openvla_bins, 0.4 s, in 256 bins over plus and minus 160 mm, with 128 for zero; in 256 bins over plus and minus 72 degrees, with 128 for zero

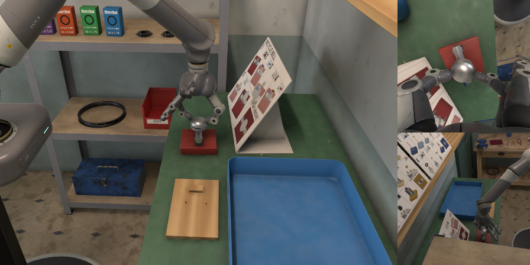R -2 -41 1186, 0 85 53, -93 -19 31, 44, tips 0 -37 159, 30 113 167, 0 31 161, -30 111 168. Camera 1517, 0 -85 -53

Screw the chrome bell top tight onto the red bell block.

128 127 128 128 197 171 49 128 128 128 128 121 132 128 128 128 128 125 130
